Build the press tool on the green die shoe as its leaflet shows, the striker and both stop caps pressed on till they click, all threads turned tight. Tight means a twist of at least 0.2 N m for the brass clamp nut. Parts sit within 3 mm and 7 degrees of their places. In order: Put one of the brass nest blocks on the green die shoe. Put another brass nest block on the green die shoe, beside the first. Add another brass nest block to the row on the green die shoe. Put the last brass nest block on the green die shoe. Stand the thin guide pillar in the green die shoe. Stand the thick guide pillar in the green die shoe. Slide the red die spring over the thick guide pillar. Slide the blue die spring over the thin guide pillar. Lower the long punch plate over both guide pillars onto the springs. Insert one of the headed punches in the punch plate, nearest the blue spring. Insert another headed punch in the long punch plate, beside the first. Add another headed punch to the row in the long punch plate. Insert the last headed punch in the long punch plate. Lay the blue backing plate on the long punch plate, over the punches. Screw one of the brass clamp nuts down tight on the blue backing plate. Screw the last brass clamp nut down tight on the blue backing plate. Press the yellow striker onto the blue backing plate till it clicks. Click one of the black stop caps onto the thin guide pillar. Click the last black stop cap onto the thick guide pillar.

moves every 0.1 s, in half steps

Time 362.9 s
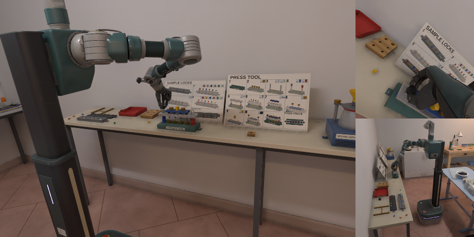C518 R474577562500600501542499591020t517527624i525562626m506562625r490543556l478542551e513500479

R499504498t501515496
hold
R497498500
R497498500
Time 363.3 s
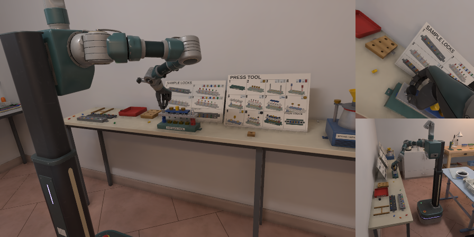C518 R474577563500600501542499591020t516527624i525562626m507561625r490543556l478542551e513500479

hold
hold
hold
hold
Rt502524492i497486495m499491496r500500501l500500501
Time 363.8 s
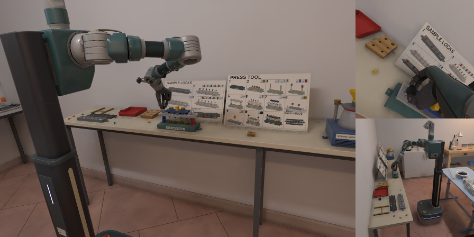C518 R474577563500600501542499591020t516527624i525562626m507561625r490543556l478542551e513500479

R498498497t503534487i496481493m499487494
Rt504534486m499486493
R497500500i496480492
R497504500r500500499
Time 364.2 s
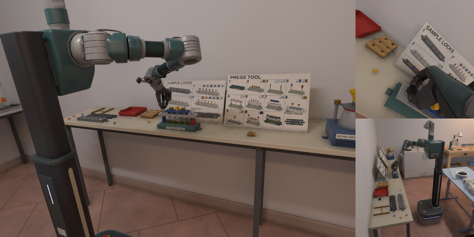C518 R474577562500600501542499591018t516528624i524562626m506561625r490543557l478542551e513500479

R496510498
R498512497
R498516497
R498518497
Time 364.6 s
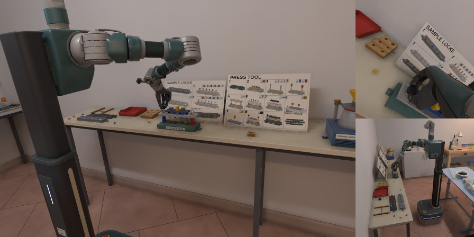C518 R474578562500600502542499591018t516528624i524562626m506561624r490543556l478542551e513501479

R498518497
hold
R499516496
hold
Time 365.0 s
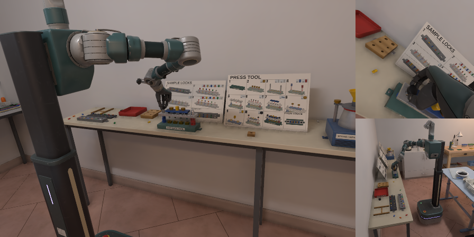C518 R474579563500600502543498591018t516528624i524561625m506560624r490543556l478542551e513501479

Rt504533487m500488495l501500499
hold
R499512496
R499506496
R499500496
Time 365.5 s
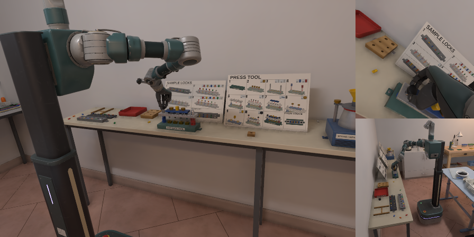C518 R474578563500600501542499591018t516528624i524562626m506560624r490543556l478542551e513501479

R499496496
R498492497
hold
hold
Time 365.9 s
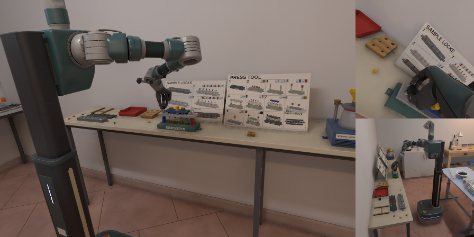C518 R474578562500600501542499591018t516528624i524562626m506561625r490543556l478542551e513501478

hold
hold
R499500498
R499504498
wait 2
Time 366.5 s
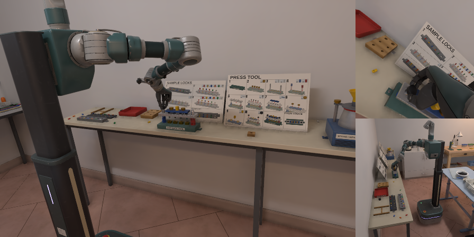C518 R474578562500600501542499591018t516528624i524562626m506560625r490543556l478542551e513501478

hold
R496498498
R496496498
R496494498
R495494496
R495496496
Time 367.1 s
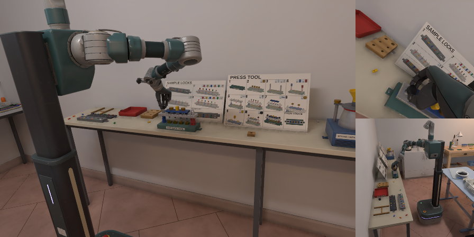C518 R474578562500600501543499590018t515528624i524562626m506560625r490543556l478542551e513501478

R495500496
R496502498
R496502498
hold
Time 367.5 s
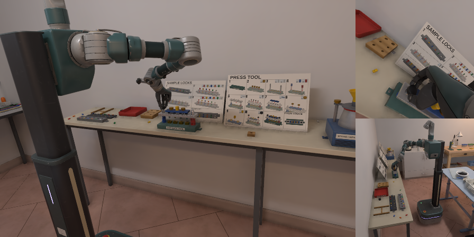C518 R474578562500600501543499590018t515528624i524562626m506561625r490543556l478542551e513501478

hold
Rt503526491i497485494m499491496
Rt501509498i499495499m500497499
Rt500499500i500501500m500501500
Rt500499500i500501500
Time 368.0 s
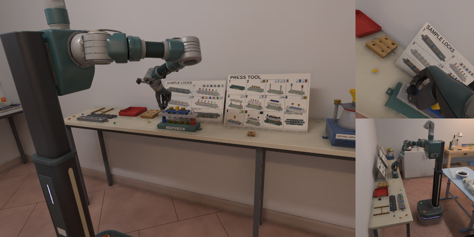C518 R474578562500600501543499591021t515527624i524563626m506562625r490543556l478542551e513501478

Rt500499500i500501500m500501500
Rt500498500i500501500m500502500
Rt500495500i500506500m500506500r500499501l500499501
Rt500491500i500513499m500513500r500499502
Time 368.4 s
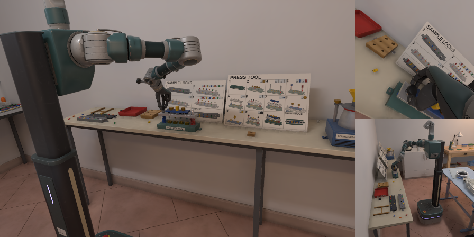C518 R474578562500600501542499591027t515524624i524566626m506565625r490543556l478542551e513501478

Rt500491500i500513499m500513500r500498506l500499504
Rt500495500i500508500m500508500r500499504l501497505
Ri500502500r500498504l501498506
Rr500498503
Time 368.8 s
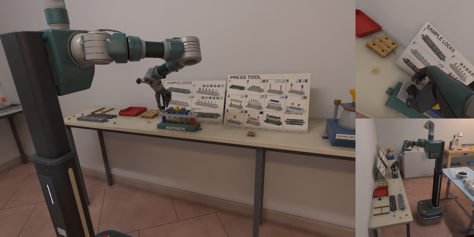C518 R474578562500600501542499591046t515516624i524578625m506577625r490540562l479539557e513501478

Rr500499503l500501503
Rl500500502
Rr500500502
Rr500500502
R497494500r500501501
R497482500r500501501
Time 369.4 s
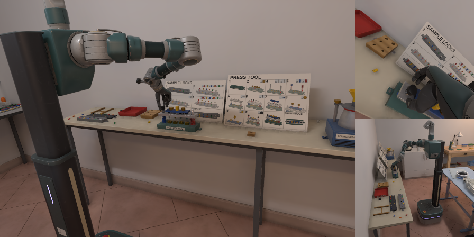C518 R474578562500600501542499591046t515516624i524577625m506577625r490539565l478539559e513501478

R496468501
R489460506
R479460516
R462470530
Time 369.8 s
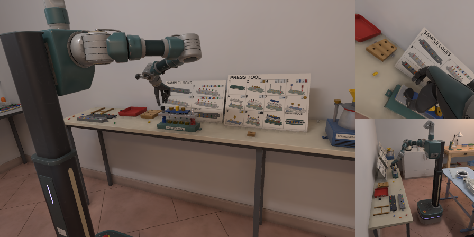C518 R472571563500600501543499590046t515516624i524577625m506577625r490540566l478539559e513498479

R450480544498500501500
R448492543
R454498538
R467500526
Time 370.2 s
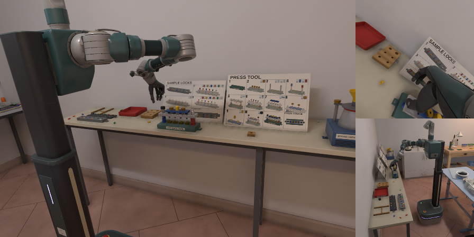C518 R463569572500600500542500591046t515516624i524577625m506577625r490540566l478539559e508498490

R478500517
R488500507
hold
hold
hold
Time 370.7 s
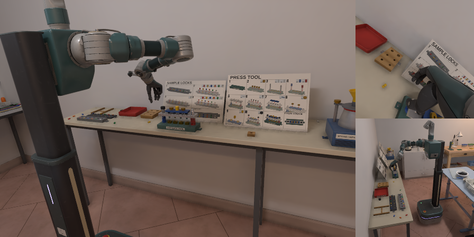C518 R460569574499600500543500590046t515516624i524577625m506577625r490540566l478539559e506498493

B503506500
B509515500
B516528499
B522539499
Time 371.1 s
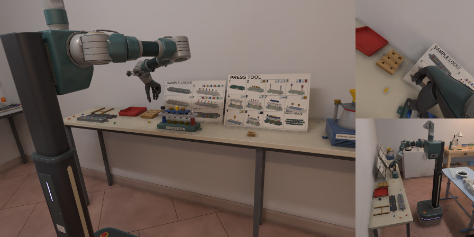C518 R456569580499600500543500590046t515516624i524577625m506577625r490540566l478539559e502498498

B527548499
B531554498
B534558498
B535560498
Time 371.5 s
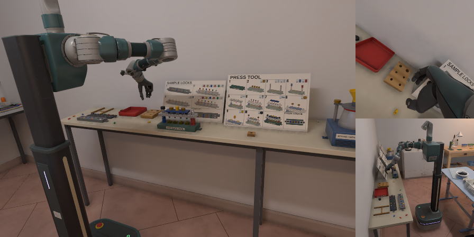C518 R442569601499600500543500590046t515516624i524577625m506577625r490540566l478539559e489498517

B534559498
B532556498
B528550498
B524543499
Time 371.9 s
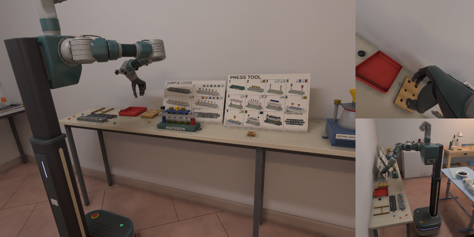C518 R427569622500600500544500590046t515516624i524577625m506577625r490540566l478539559e474498538

B519533499
B513522499
B506510499
hold
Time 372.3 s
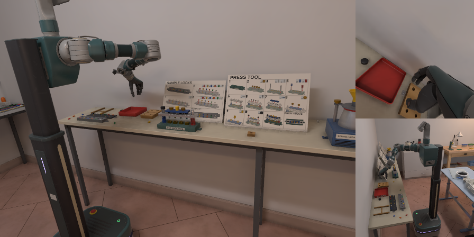C518 R422569629500600500544500590046t515516624i524577625m506577625r490540566l478539559e467498547

hold
hold
hold
hold
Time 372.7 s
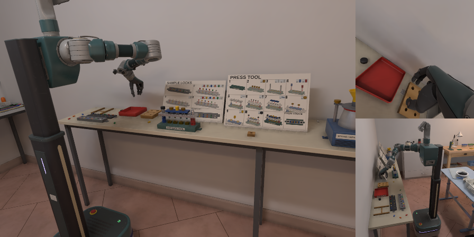C518 R423569628499600500544500590046t515516624i524577625m506577625r490540566l478539559e468498547

hold
hold
hold
R485500509
R470504523
